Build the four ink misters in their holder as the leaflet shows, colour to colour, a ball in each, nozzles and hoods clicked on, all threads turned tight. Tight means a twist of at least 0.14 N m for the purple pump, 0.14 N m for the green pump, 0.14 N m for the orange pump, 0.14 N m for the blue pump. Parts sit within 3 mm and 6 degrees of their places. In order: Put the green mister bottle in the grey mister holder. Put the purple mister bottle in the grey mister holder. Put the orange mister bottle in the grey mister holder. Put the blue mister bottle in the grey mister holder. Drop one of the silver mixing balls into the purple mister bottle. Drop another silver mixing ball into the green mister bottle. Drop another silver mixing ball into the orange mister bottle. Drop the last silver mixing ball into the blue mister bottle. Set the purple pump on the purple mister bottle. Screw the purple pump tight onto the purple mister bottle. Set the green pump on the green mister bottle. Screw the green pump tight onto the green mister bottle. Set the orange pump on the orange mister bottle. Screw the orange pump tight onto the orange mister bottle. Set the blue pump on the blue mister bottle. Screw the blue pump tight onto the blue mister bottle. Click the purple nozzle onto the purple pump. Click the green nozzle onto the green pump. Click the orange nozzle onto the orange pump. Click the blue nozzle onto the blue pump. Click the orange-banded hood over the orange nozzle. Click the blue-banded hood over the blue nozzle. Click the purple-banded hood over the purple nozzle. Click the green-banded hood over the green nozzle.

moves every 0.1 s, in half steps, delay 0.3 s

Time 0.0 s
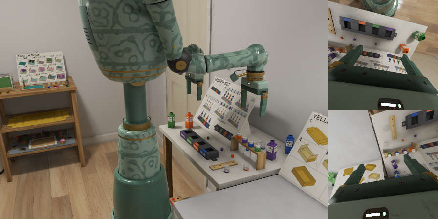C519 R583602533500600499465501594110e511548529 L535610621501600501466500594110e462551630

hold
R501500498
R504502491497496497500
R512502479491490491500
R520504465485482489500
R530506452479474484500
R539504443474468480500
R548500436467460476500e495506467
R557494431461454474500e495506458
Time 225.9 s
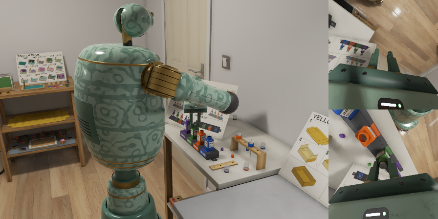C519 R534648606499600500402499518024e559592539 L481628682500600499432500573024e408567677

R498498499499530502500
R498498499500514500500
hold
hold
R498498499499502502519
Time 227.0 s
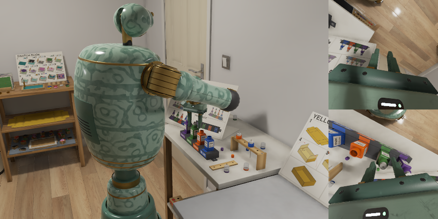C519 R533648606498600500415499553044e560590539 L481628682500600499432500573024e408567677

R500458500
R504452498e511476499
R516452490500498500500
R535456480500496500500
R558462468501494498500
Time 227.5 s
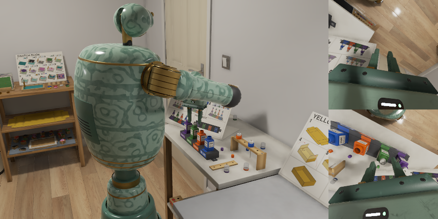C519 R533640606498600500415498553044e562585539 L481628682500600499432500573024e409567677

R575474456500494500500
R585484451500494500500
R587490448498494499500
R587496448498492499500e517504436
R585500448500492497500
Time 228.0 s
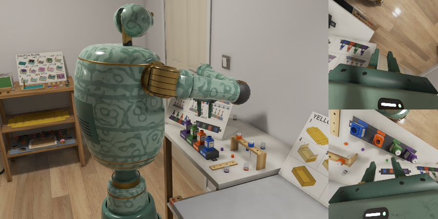C519 R552631595498600501413498549044e569580527 L481628682500600499432501573024e408568677

R586506447500494497500
R586510449498494499500
R578516456498494499500
R568522462
R544526475501498498500
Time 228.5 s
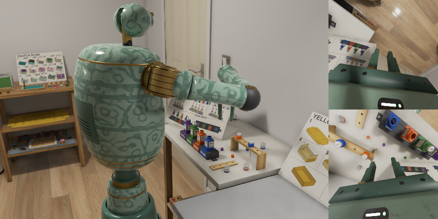C519 R572632583499600500410499543044e572581511 L481628682500600499432501573024e408567677

R523522488501498498500
hold
R501502498
R500500500
hold
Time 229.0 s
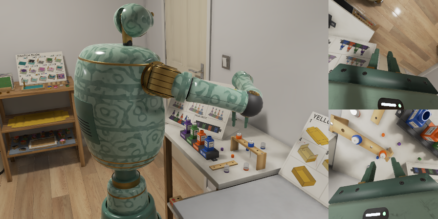C519 R583638577500600500409500541044e572584506 L481628682500600499432500573024e408567677

hold
R498500499
R497508497
R497518495
R497524495
R498524496
R498528499
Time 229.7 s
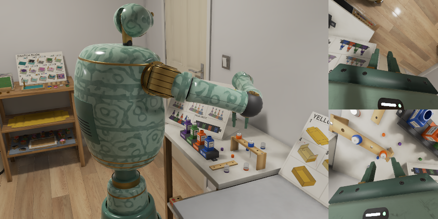C519 R583640576500600500409500541044e571585505 L481628682500600499432500573024e408567677

R498532499
R498532499
R498530499
R500522500
R500512500
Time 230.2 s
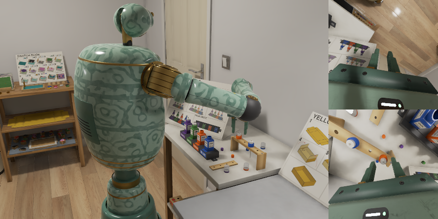C519 R582647576500600500409500541044e570589505 L481628682500600499432500573024e408567677

R500506500
hold
hold
hold
R498498499500500500460
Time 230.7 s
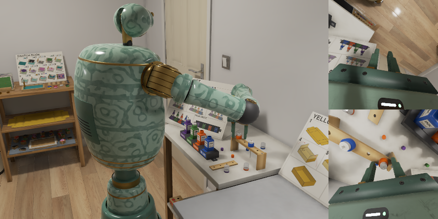C519 R583652576500600500409500541044e569591505 L481628682500600499432500573024e408567677

R498498499500500500460
R500498500500500500467
hold
R500486500
R498464499
R498434499
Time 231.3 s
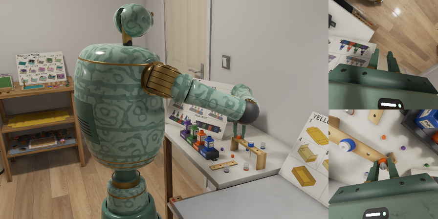C519 R582651576500600500409500541024e569591505 L481628682500600499432500573024e408567677

R498408499
R492404501500488500500e514454501
R478412505498468499500e511462509
R456432513497454500500
R434450520497448500500
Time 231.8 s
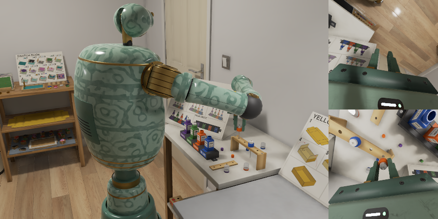C519 R582633576500600501407500538024e572582504 L481628682500600499432500573024e408567677

R416468526500444500500
R409484528500444500500
R407496527499444502500
R409504528499444502500
R412514528500446500500e483526548
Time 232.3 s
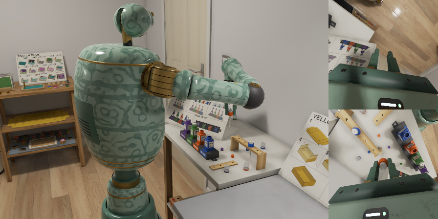C519 R567622581501600500400501497024e573577511 L481628682500600499432500573024e409567677

R420520525500450500500e480532546
R438522519500460500500e482530537
R463522511500472500500
R479516506500484500500
hold
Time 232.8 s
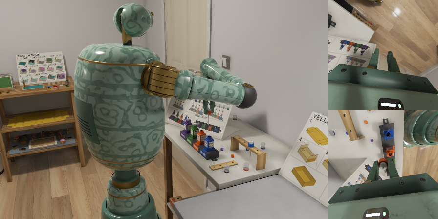C519 R544625589500600500413500450024e569583523 L481628682500600499432500573024e409567677

hold
R498500499502500501500
hold
hold
hold
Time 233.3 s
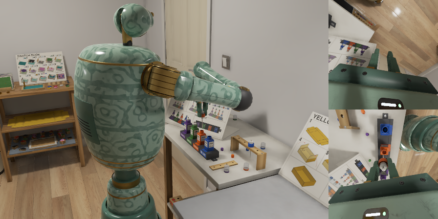C519 R540628590500600500419500441024e568585525 L481628682500600500432500573024e408567677

R497508495
R495518491502500501500
R496526492
R498530496502500501500
R500534497
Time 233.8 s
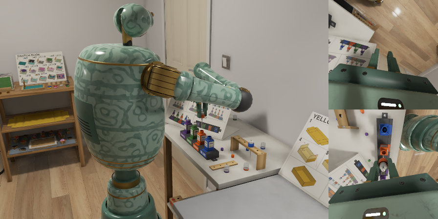C519 R540630589499600501419500441024e568587523 L481628682500600499432500573024e408567677

R500532500
R500532500
R500530500e485528496
R500522500
R500512500
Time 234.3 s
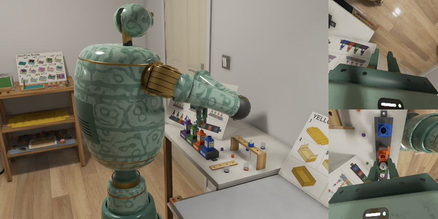C519 R540639588499600501419500441024e566594521 L481628682500600499432500573024e408567677

hold
hold
hold
hold
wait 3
R498510499
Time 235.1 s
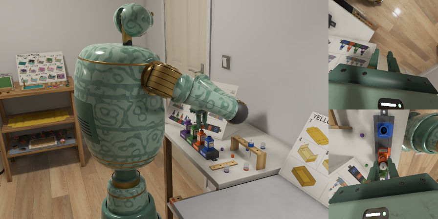C519 R540642589499600501419500441024e564597521 L481628682500600499432500573024e409567677

R498520499
R500518500
R499508502
R499502502
R498502499
R500504497
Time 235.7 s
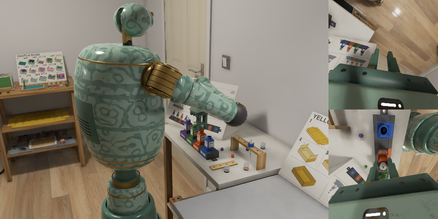C519 R540645589499600501419500441024e563599520 L481628682500600499432500573024e408567677

hold
R500504500
R500506500
R500508500
R500510500
hold
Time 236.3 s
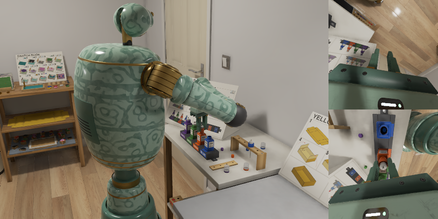C519 R540646589499600501419500441024e562599520 L481628682500600500432500573024e408567677

R498510499499500502500
hold
hold
R500504500500500500500
R500498500
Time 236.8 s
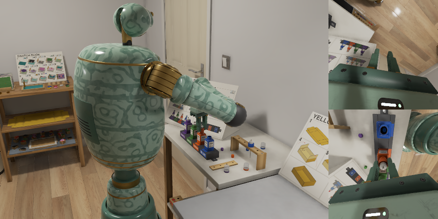C519 R540646589499600501419500441024e563599521 L481628682500600500432500573024e409567677

hold
R501498498
hold
R500500500
R500504500
R500506500
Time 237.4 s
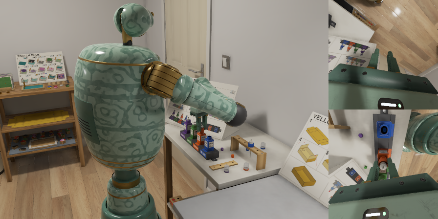C519 R540645589499600501419500441024e563599520 L481628682500600500432500573024e408567677

R500506500
R498506499
hold
hold
R500502500499542502500
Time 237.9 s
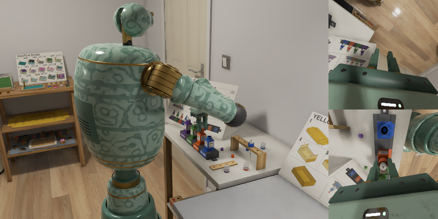C519 R540647589499600501419499441024e562600520 L481628682500600500432500573024e408567677

R500502500499582502500e504494501
R500502500499600502500
R498502499499600502500
R498502499500602503500e506488499
R498502499500600503500
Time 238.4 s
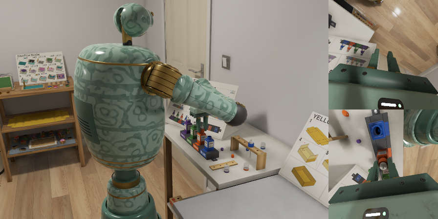C519 R540647589499600500401499485024e563598521 L481628682500600499432500573024e409567677

R497502500500600503500
R497502500500600503500e506490502
R497502500499600504500
R497502500502602504500
R497502500502602504500e504492498
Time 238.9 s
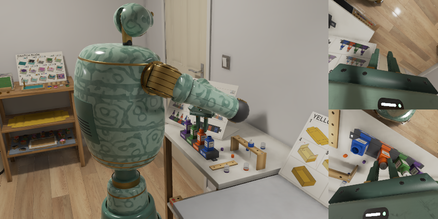C519 R540647589500600500429500570024e565594521 L481628682500600500432500573024e409567677

R497502500502592504500
R497500500502558504500
R499500502502522501500
hold
hold
